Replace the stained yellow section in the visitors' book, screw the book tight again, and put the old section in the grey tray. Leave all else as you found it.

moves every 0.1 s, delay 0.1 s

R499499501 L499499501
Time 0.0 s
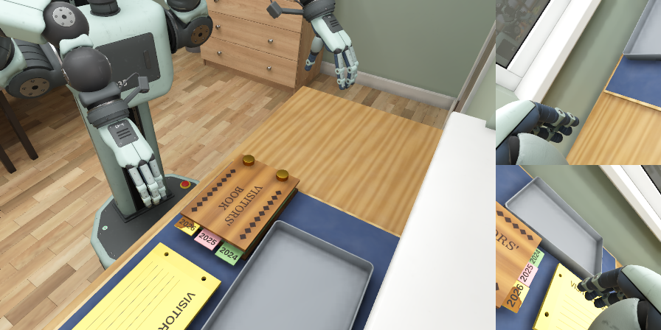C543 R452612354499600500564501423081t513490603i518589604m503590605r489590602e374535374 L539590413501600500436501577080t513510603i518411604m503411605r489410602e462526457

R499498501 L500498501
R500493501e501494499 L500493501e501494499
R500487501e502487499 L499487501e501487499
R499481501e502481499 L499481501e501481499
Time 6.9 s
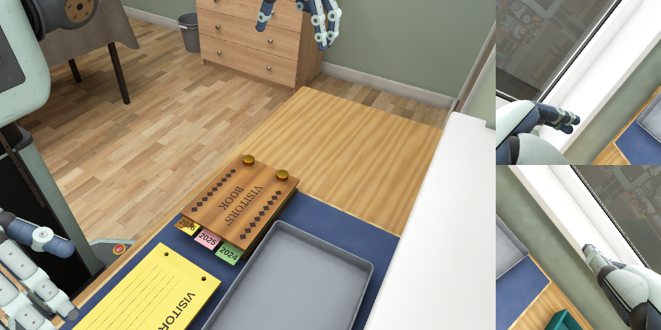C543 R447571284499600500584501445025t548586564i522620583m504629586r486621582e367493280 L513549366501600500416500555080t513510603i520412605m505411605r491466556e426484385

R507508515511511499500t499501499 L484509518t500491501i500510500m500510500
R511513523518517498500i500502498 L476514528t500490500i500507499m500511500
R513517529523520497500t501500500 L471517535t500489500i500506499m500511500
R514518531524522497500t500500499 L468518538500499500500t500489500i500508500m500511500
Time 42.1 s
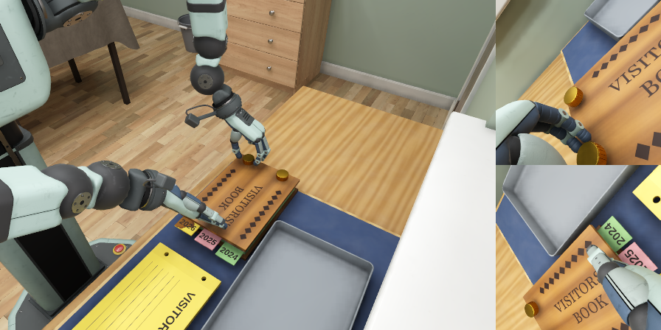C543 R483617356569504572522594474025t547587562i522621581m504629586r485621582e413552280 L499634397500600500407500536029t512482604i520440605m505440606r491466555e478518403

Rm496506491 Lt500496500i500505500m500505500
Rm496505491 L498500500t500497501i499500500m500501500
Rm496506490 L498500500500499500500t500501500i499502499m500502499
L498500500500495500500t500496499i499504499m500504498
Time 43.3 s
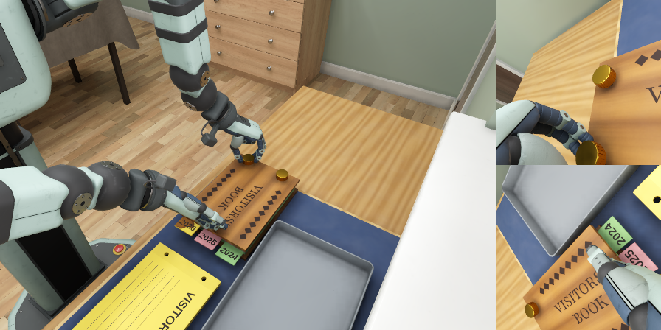C543 R483617356569503572522594474025t547587562i522621581m503629582r485621582e413552280 L499634396500600500408500462020t512476604i520443606m506445605r492466550e467520374

Rm497506494 L498499499501445500500m499506497r500499498
Rm497506494 L499499498501443500500
Rm497506494 L500499498501443500500
Rm497506494 L500499498501443500500t501490497r500499499
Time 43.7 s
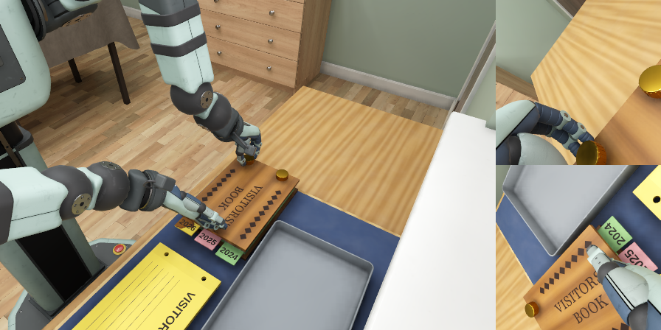C543 R483617356569503572522594474025t547587562i522621581m504629583r485621582e413552280 L499634396500600500463500407020t512477604i521444605m505445605r492465548e468522375

L500499498501443500500
Rm496505494 L501499498500443500500
L501498499500452500500
Rm496505494 L500498499500474500500
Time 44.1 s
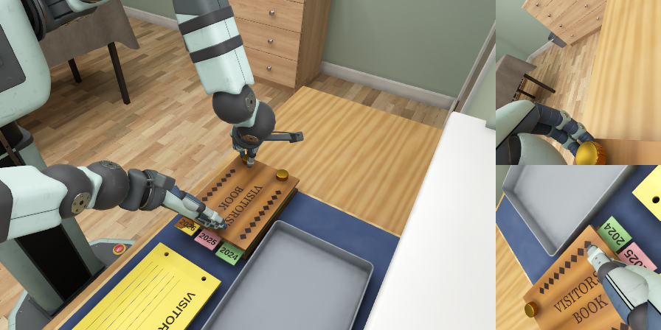C543 R483617356569504572522594474025t547587562i522621581m504629584r485621582e413552280 L499634395500600500544500410020t512476604i521443605m505444605r491464547e477528385

hold
hold
Rm496505494 Lt502492498i498506498m500505498
Rm496506493 L500498499500505500500t501497499i499503499m500502499
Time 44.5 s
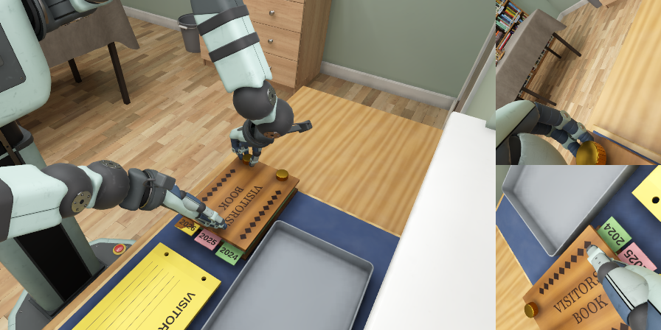C543 R483617356569504572522594474025t547587562i522621581m504629585r485621582e413552280 L499634395500600500556500417020t512476604i521443605m505444605r491464547e477529386

L499499500500525500500t499500500i501500500m500499500
Rm496505494 L498499500499546500500t499501500i501500500
Rm496505493 L497499501499556500500i500499500m500499500
Rm497506492 L497499502500557500500t500501500m500499500
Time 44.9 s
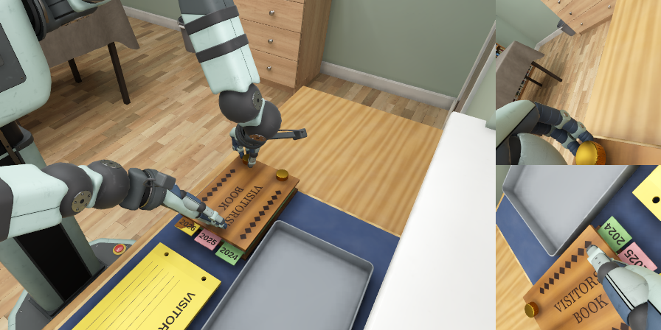C543 R483616356569504572522594474026t547587562i522621581m503629586r485621582e413552280 L499634395500600500515500401023t512478604i521442606m505443605r491464547e471524378

Rm497506492 L498499502500556499500t500502500i500498500m500498500
L499500502499556500500t500504500i500497500m500497500
Rm497505493 L499500502499557500500t500503500m500497500
Rm497505492 L499500501499555500500r500501502
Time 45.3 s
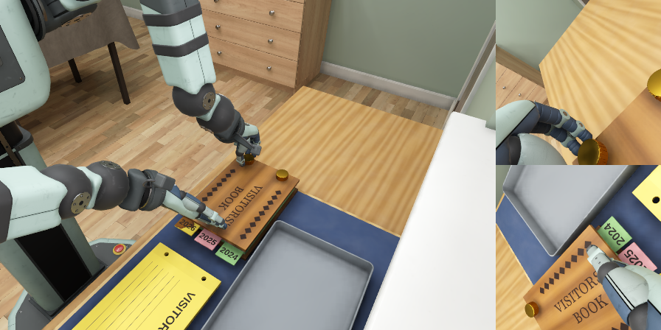C543 R483616356569504572522594474026t547587562i522621581m504629586r485621582e413552280 L498634396500600500436500424028t512480604i521439606m505440605r491464547e466520373

L500499500499547499500t501501500r500501504
Rm496505493 L501499501499539499500r500501504e510498517
L500500501499536500500r500501503
L500500500499533500500
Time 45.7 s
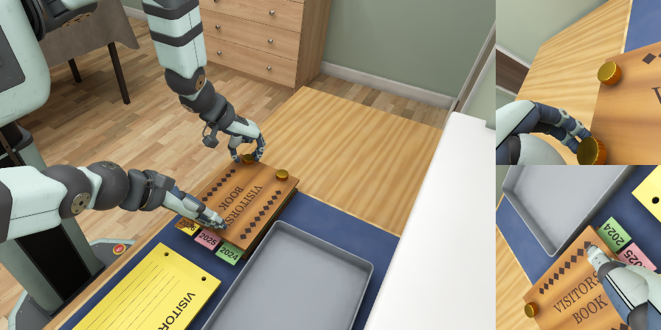C543 R483617356569504572522594474025t547587562i522621581m504629585r485621582e413552280 L498634397500600500402500480031t512482604i521438606m505439605r492465551e470519381

L501499500499531500500i499501500r500500501e518495546
L501499500500530500500r500500501
L501499500500528499500
Rm497505494 L500499499499519499500
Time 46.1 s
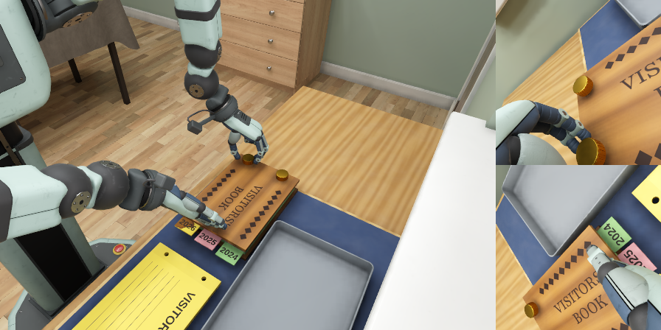C543 R483617356569504572522594474025t547587562i522621581m504629585r485621582e413552280 L498634397500600500403500524030t513482604i520438606m505439605r492466553e477517400

L500499499
L499499499500502500500
Lt500501501r500500501
Rm496504494 Lt500500501i500503500m500501500r500500503
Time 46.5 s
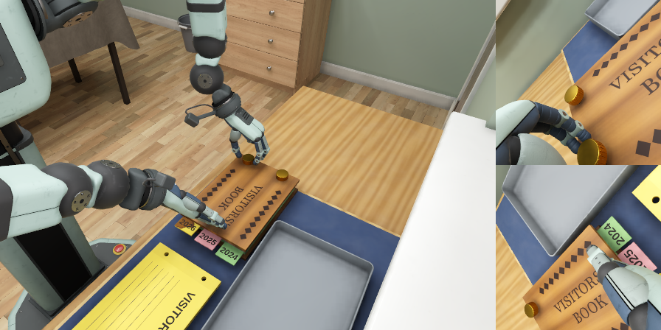C543 R483617356569504572522594474025t547587562i522621581m504629586r485621582e413552280 L498634397500600500407500536030t513482604i520438606m505439605r492466553e477518403

Rm496504494 L499500499t500496501i500506500m500505500
Rm496505493 Lt500495500i500506500
L499500499t500494500i500501500m500505500
Lt500497499i500503499m500501499r500500499
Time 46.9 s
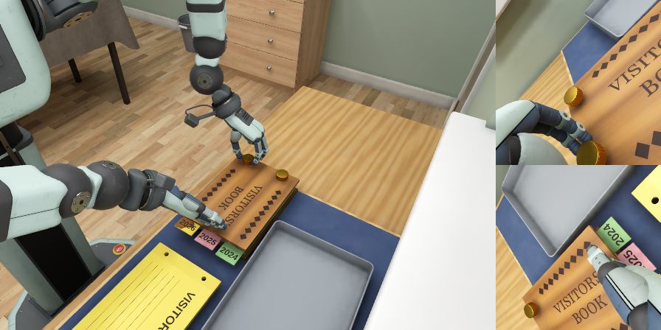C543 R483617356569504572521594474025t547587562i522621581m504629586r485621582e413552280 L499634397500600500407501536024t513479605i520442606m505442606r492466556e477518403

L498500499500499500500t501493498i499506498m500502498r500500498
L499500500500498500500t501489497i499508498m500505498r500500497
L498500500500489501500e497497490
L498499500500478501500t501489497i499508498m500506498r500500498
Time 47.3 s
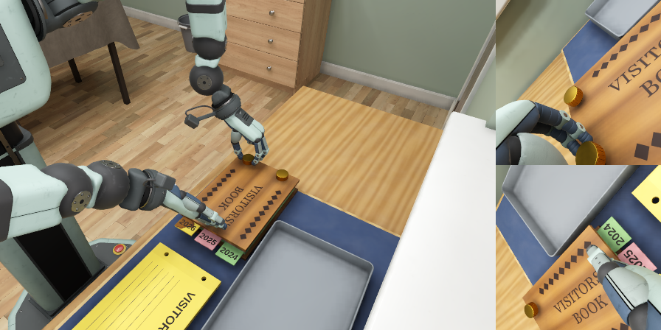C543 R483617356569504572522594474025t547587562i522621581m504629586r485621582e413552280 L499634397500600500405500533021t512476604i520442605m505443605r492466553e477517401

L498499500501472500500t502490497r500500498
L497499499501471500500i499509498r500500498
L498499499501468500500r500500498
Rm497505493 L498499500501464499500
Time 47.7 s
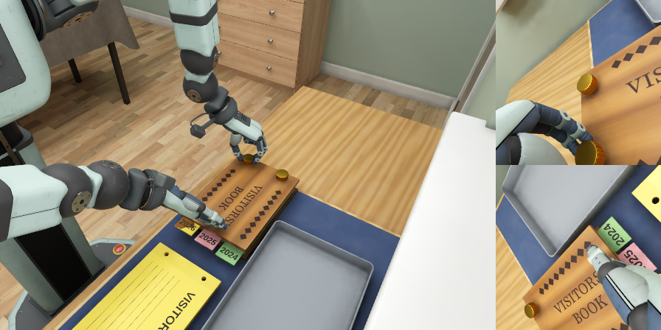C543 R483617356569504572522594474025t547587562i522621581m503629586r485621582e413552280 L498634396499600499400499493020t512475604i520442606m505442605r492466551e471518382

L498499500501462499500m500507498r500500498
L499499499501455500500
L499499499501447500500
Rm497505493 L499499499501443499500r500499498
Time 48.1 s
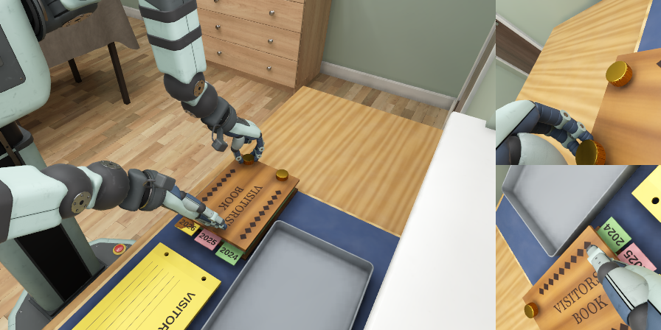C543 R483617356569504572522594474025t547587562i522621581m503629586r485621582e413552280 L498634396500600500423500437020t512475604i521442606m505443605r492466549e466520373

L499499499501443500500
L500499498501443500500
Rm497504494 L500499498500443500500
L500499498500444500500
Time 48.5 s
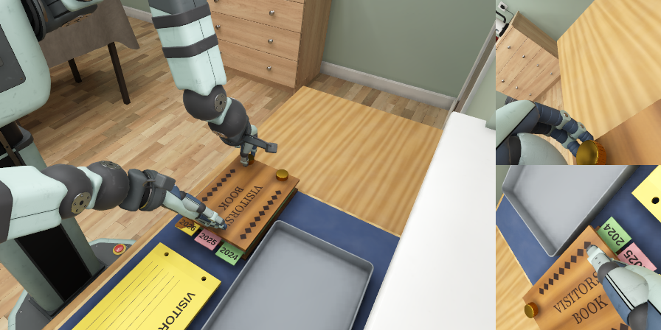C543 R483617356569504572522594474025t547587562i522621581m504629585r485621582e413552280 L499634395501600500496500400020t512476604i521442606m505443605r492465547e471524378

L501499499500447500500
Rm497505495 L500498499500464501500
L500498499500486501500
L499499499
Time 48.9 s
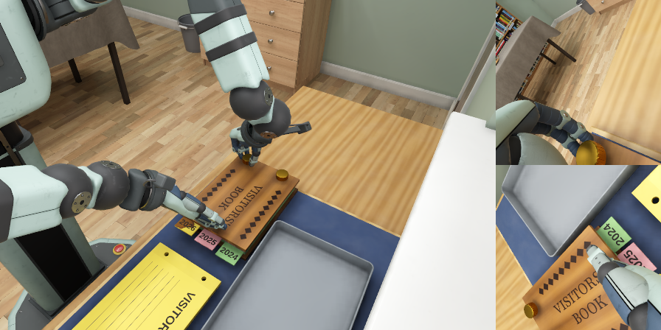C543 R483617356569504572522594474025t547587562i522621581m504629586r485621582e413552280 L499634395500600500556500417020t512476604i521442606m505443605r492465547e477529386

Rm496505493
Lt502492498i498507498m500504499r500499500
Lt501497499i499503499m500502499
L499499499500504500500t499500500i501500500m500499500r500501500
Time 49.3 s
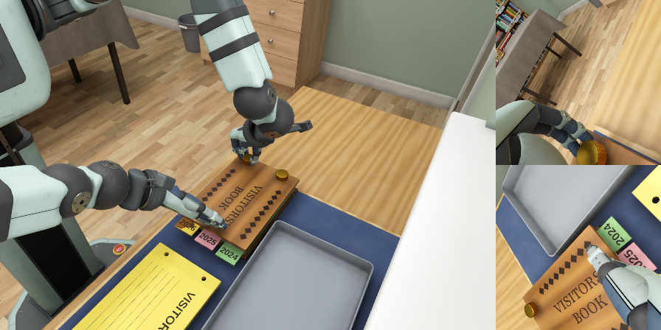C543 R483617356569504572522594474025t547587562i522621581m504629586r485621582e413552280 L499634395500600500556501417020t513476604i520442606m505443605r492464547e477529386

L498499499500523499500t499501500i501500500r500501500
Rm496505494 L498499500500544499500i500499500m500499500
L498499501500554500500t500501500m500499500
L498499501500556500500t500503500i499498500m500497500
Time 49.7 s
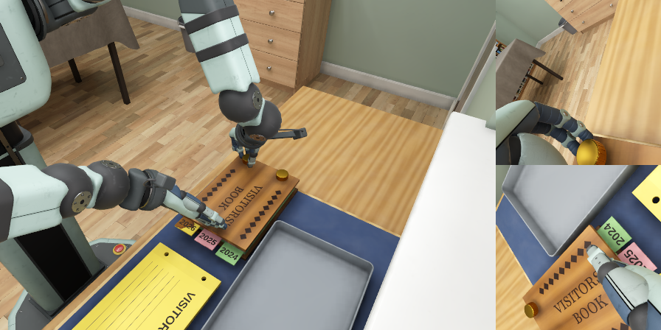C543 R483617356569504572522594474025t547587562i522621581m504629586r485621582e413552280 L499634395500600500516500401024t512477604i521440606m505441605r492465547e471524378

L498500502499556500500t500504500i500497500m500496500
Rm496504494 L498500502499556500500t500503500m500497500
L499500502499556500500t500502500m500500499r500500502
Rm496505493 L500500501499556500500t500502500i499501499m500501500r500501504
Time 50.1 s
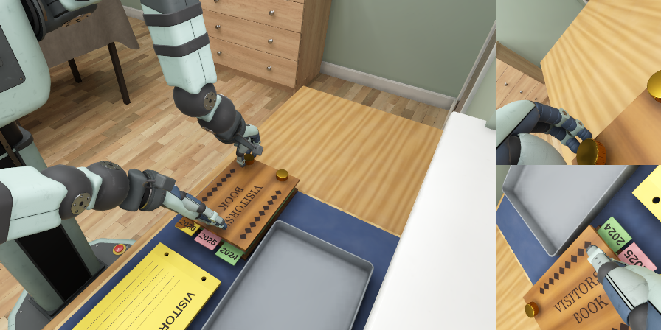C543 R483617356569504572522594474025t547587562i522621581m504628586r485621582e413552280 L498634396500600500438500422030t512480604i521437606m505438605r492465547e465520373

Rm496506492 L500499501499548499500r500501505
L500499501499540499500i499501500r500501505e509498515
L500500500499535500500r500500504
L500500500499533500500
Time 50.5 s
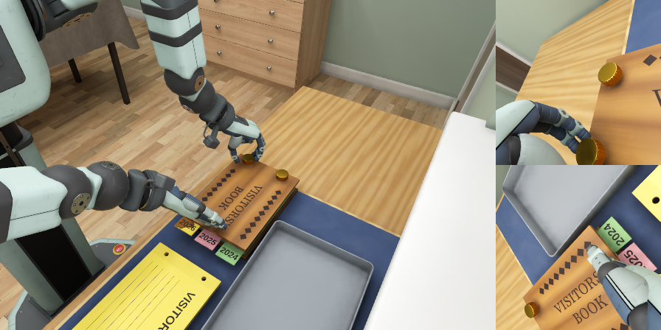C543 R483617356569504572522594474025t547587562i522621581m504628586r485621582e413552280 L498634396500600500402500478031t512482604i520438605m505439605r492466553e469519379

L501499500500531500500t501501501
L501499500500530499500e517497547
Rm497506492 L500499500499529500500
L500499500499521499500
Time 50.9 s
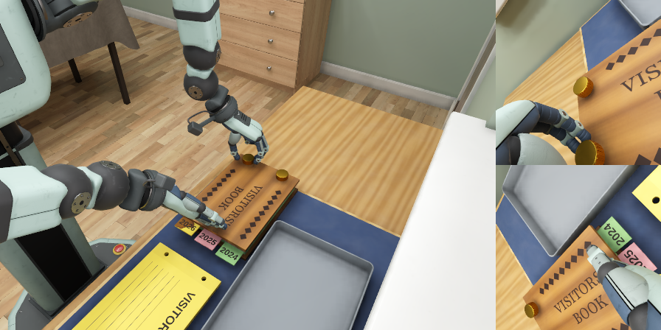C543 R483617356569504572522594474025t547587562i522621581m504629586r485621582e413552280 L498634397500600500404500527032t513483605i520438606m505439605r492466555e476517399

L500499499
L499499498500503500500r500500501
L499499498
hold
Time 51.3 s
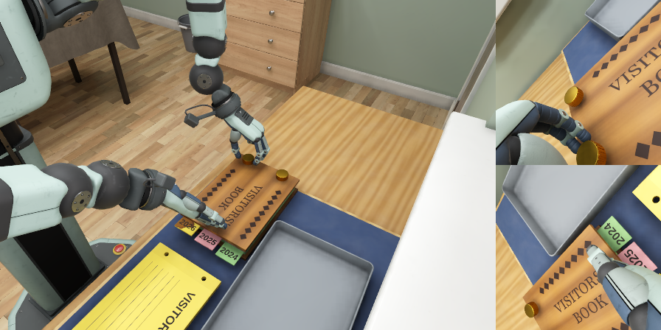C543 R483617356569504572522594474025t547587562i522621581m504629585r485621582e413552280 L498634396500600500407500536032t513483605i520438606m505439605r492466555e477517404

Lt500498500i500502500
L499500501t500495500i500505500m500504500
L499501502t500494500i500506500m500505500
L500500501500499500500t500495500i500506500m500505500
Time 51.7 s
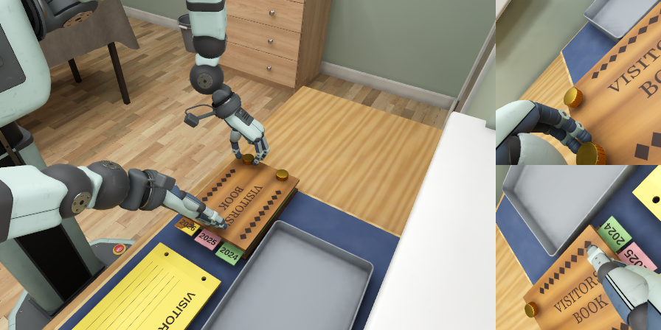C543 R483617356569504572522594474025t547587562i522621581m504629586r485621582e413552280 L499634397500600499407500536026t513480605i520441606m505441605r492466556e478518404

Rm496506492 L499500501t500498499i500502499m500500499
Lt500495498i499504499m500501499r500500499
L498500501500499500500t501489497i499506498m500503498r500500497
Rm496506491 L498500500501491500500t501488497i499508498m500505499e497498489
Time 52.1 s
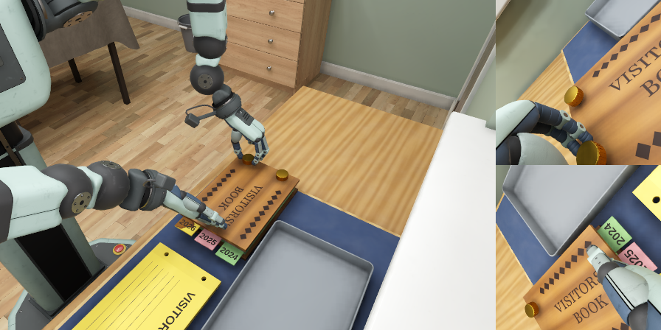C543 R483616356569504572522594474026t547587562i522621581m504629586r485621582e413552280 L499634397500600499406500535022t513477604i520442606m505442605r492466555e478518404

L498500500501480501500m500505499r500500498
L498499500500473500500t501491498r500500498
Rm496505493 L498499500501471500500t501495499i499507499m500503499r500500498
L498499500501469500500t501493498i499507498m500504498r500500498
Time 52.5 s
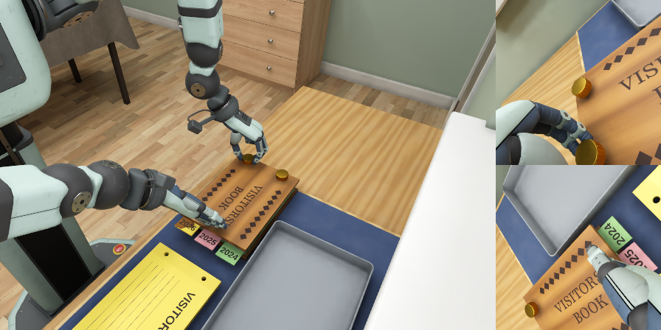C543 R483617356569504572522594474025t547587562i522621581m503629585r485621582e413552280 L498634397500600500400500506020t512475604i521442606m505443605r492466552e473517388

L498499501501465500500t502492498i498508498r500500498
L499499501501462500500t502490497m500505498r500500498
L499500500501457500500i498509498m500505499r500499498
Rm497505493 L499499500501449499500t501491497i499508498m500504499r500499498
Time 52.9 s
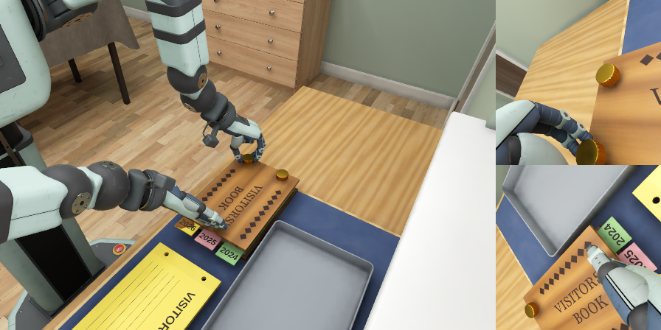C543 R483617356569504572522594474025t547587562i522621581m503629586r485621582e413552280 L498634396499600500410499456020t513476604i520442606m505444604r492466549e467520374

L499499500501444499500t500494499i499506499m500502500
Rm497505494 L500499500501443500500r500499499
L500499499500443500500r500499499
L500499499500443500500t502492498
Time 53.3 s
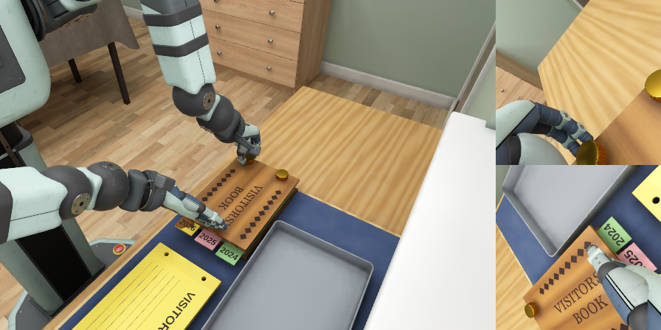C543 R483617356569503572522594474025t547587562i522621581m504628586r485621582e413552280 L499634396500600500471500404021t512477604i520443606m505444605r492464548e469522376

Rm496506493 L500499499500443500500
L500499499501445500500
Rm496506491 L500499500501461501500t503492498i499506498m500503499
L500499500500482501500t503491498i499507498m500504499
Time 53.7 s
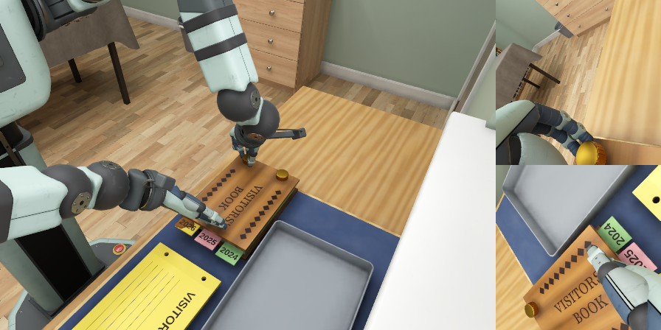C543 R483617356569504572522594474025t547587562i522621581m504629586r485621582e413552280 L499634395500600501549500413020t512476604i520443606m505443605r492464547e477529386

Rm496505493 Lt503489497m500505498
Rm496506491 Lt503490497
Rm496506492 Lt503493499i499506499m500503499
Rm496506491 Lt503493498
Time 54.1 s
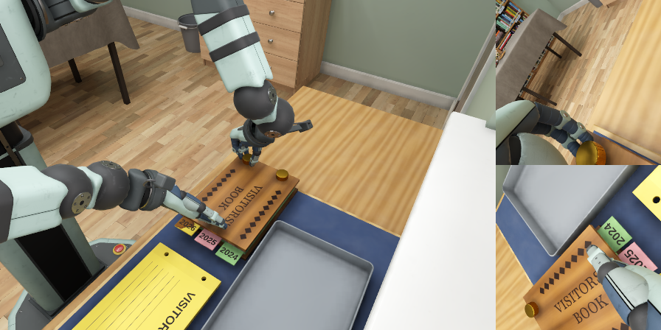C543 R483617356569503572522594474025t547587562i522621581m504629586r485621582e413552280 L499634395500600500556501417020t512476604i520443606m505444605r492464547e478529387

Lt502495499i499504499m500502499
Rm496506490 L499499500500501500500t500499500i500501500m500501500
Rm496506492 L499499500500508500500t499500500i500500499m500499500
Rm496505493 L498500501500528499500t500501500i500499500
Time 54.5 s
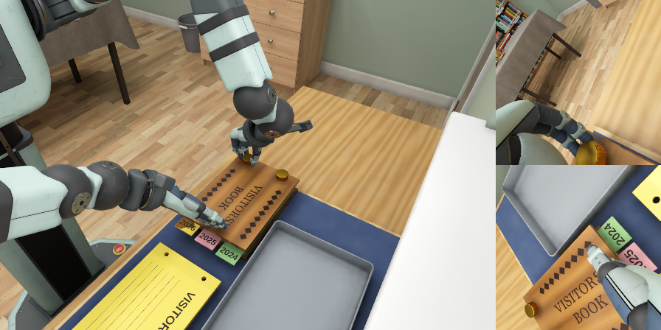C543 R483617356569504572522594474025t547587562i522621581m504629585r485621582e413552280 L499634395500600500555500416022t512477604i521442606m505443605r492464547e477528386

L497500501500547499500m500499500
Rm496506492 L497499501500556500500t500501500i500499500m500499500
L498499502500557500500t500503500i500496500m500496500
L498499502499556500500t500504500m500497500
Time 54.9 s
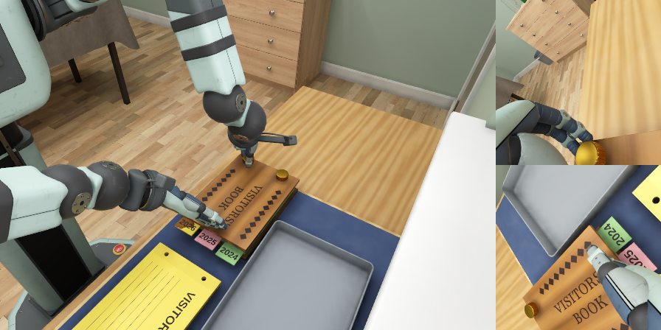C543 R483617356569503572522594474025t547587562i522621581m503629586r485621582e413552280 L498634396500600500489500401025t512479605i521441606m505441605r492464547e469522376

L498500502499557500500t500502500m500499500
L499500502499556500500t500502500i499500500r500501503
L500500501499553500500m501500500r500502505
L500499500499545499500r500502506
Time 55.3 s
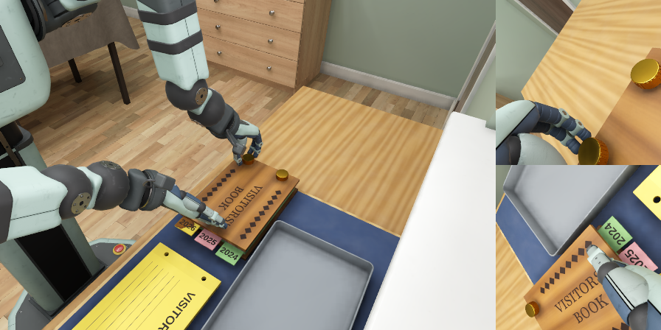C543 R483616356569503572522594474026t547587562i522621581m504629586r485621582e413552280 L498634397500600500419500441030t512482604i520438606m505439605r492465549e467519374

L500499500499538499500m500499500r500501505e510498517
L501500500500534500500m500499500
Rm497505492 L501500500500531500500
L500499500499530500500
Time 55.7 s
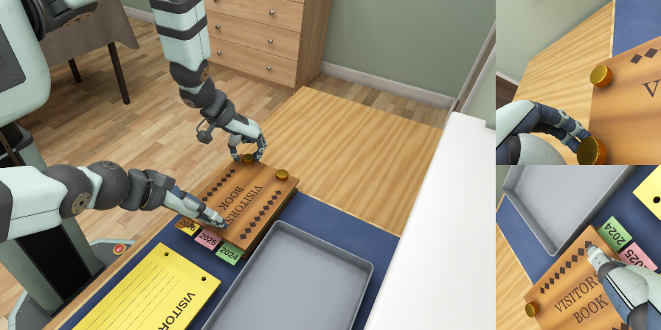C543 R483616356569503572522594474026t547587562i522621581m504629586r485621582e413552280 L498634397500600500400500493031t512482604i520438606m505438605r492466555e472518386

Rm497506491 L500499500499530500500e516498550
Rm497505492 L501499500499528499500
L501499499499519499500r500500501
Rm496505493 L500499499
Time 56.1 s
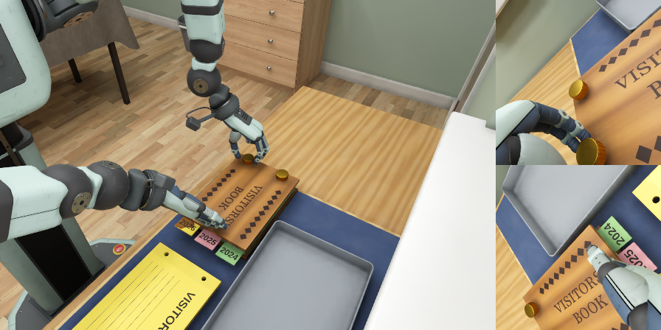C543 R483617356569504572522594474025t547587562i522621581m504628584r485621582e413552280 L499634397500600500405500532031t512482604i520438606m505438605r492466555e477518404

Rm496506492
Rm496506493
Rm496506494
hold
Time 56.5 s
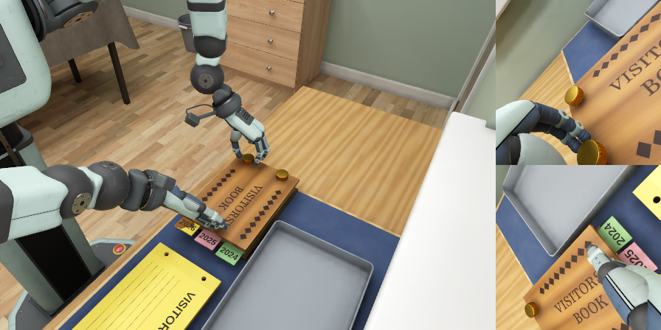C543 R483617356569503572522594474025t547587562i522621581m504629584r485621582e413552280 L499634397500600499407500536031t512482604i520438606m505438605r492466556e478518405

Rm496504495 Lt501497500i500505500m500503500
Rm496505493 L499499499t501495500i500506500m500505500
Li500507500m500505500
Rm496505493 Lt500496500i500501499m500505500
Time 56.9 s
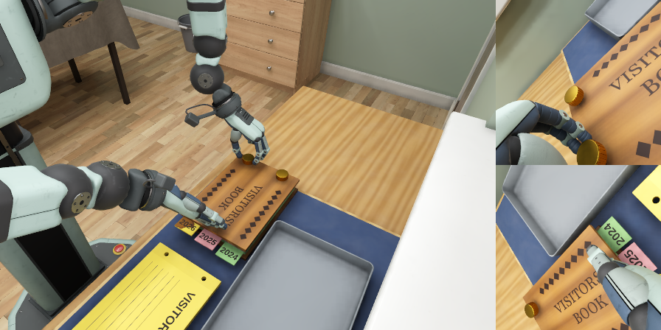C543 R483617356569504572522594474025t547587562i522621581m504628586r485621582e413552280 L499634397500600499407500536024t513478605i520442606m505442605r492466556e477517404

Li500504499m500501500
Rm496505494 L498499500501499500500t500494498i499506498m500502498r500500498
L498500500501494500500t501493498e498498493
L497500500500483500500t501493498i499507499m500503499r500500497
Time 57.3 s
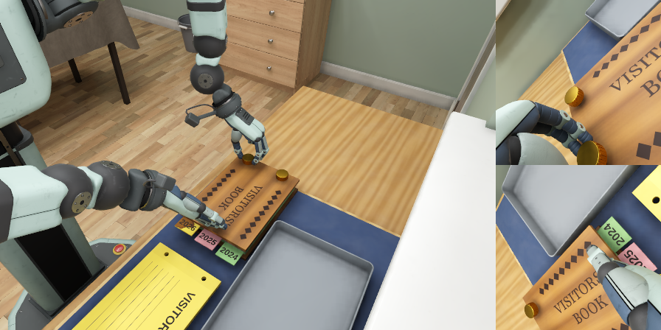C543 R483617356569504572522594474025t547587562i522621581m504629586r485621582e413552280 L499634397500600500406500534021t513477604i520442606m505443605r492466555e477517403

Rm496506493 L497500501500474501500t501492498i499507498m500504499
L497499500501471501500t501492498i499509498m500505499r500500498
Rm496506491 L497499500501469500500t501492498r500500498
L497499500501466499500t502492498r500500498
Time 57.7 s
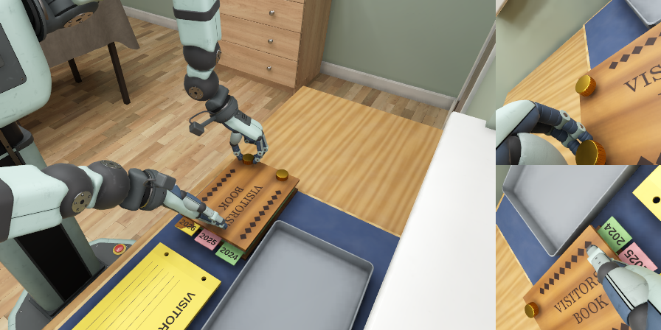C543 R483617356569504572522594474025t547587562i522621581m503629586r485621582e413552280 L498634396499600500400499498021t512476604i520442606m506443605r492466552e471517385

Rm497506492 L498499500501464499500m499506498r500500498
Rm497506491 L498499500501459500500r500500498
Rm497506492 L498499500501451500500e494503488
Rm497507491 L499499500501445500500m500504499r500499498
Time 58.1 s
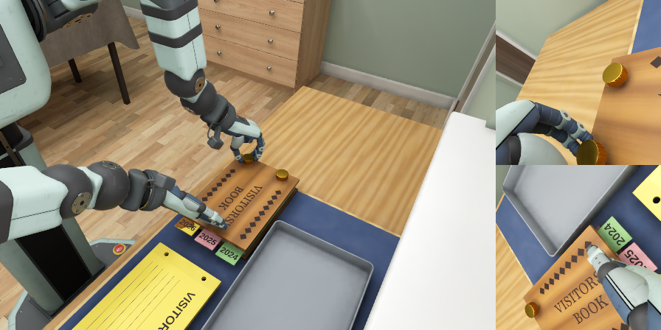C543 R483617356569504572522594474025t547587562i522621581m504629586r485621582e413552280 L498634396500600499417500445020t513476604i520442606m505444605r492466549e466519374

L499499499501443500500
Rm497507490 L499499499501443500500
L500499499501443500500t501492498i499507498m500502499r500499499
Rm497506491 L500499499500444500500
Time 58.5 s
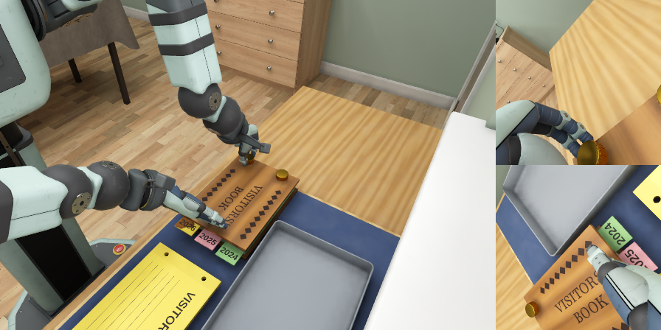C543 R483616356569503572522594474026t547587562i522621581m504629586r485621582e413552280 L498634396501600500486500401020t513477604i520443606m505444605r492465548e471523378

L500499499500443500500m500503499r500499499
Rm496506490 L500499499500454501500
Rm496506491 L500499499500476501500
Rm496505492
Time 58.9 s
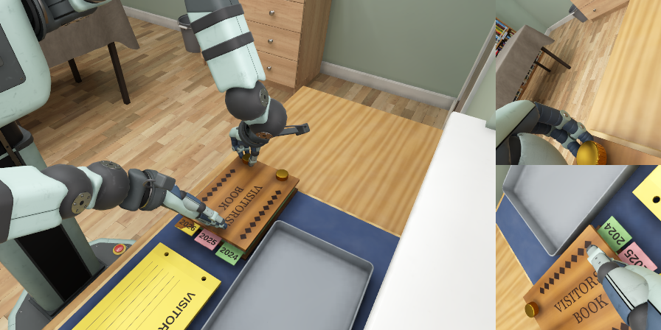C543 R483617356569504572522594474025t547587562i522621581m504629585r485621582e413552280 L499634395500600500555500416020t512476604i521443605m505444605r492464547e478529387

Lt502491497
Rm496507490 Lt502490497i498508498
Rm496506493 Lt501495499i499505499m500502499
Rm496508489 Lt500500501i500501500m500501500
